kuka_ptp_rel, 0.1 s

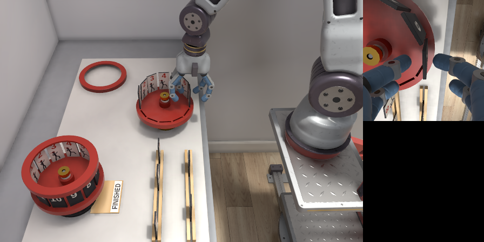R joints 21 11 136 3 30 155, 633 -127 157, 7 0 -100, -100 -4 -7, 25, tips 18 -22 147, 18 19 146, -18 41 147, -18 -41 146. Torso joints 411. Base. Camera 677 619 807, -2 -70 -72, -100 3 0

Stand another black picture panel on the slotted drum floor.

GRIP(29.6)
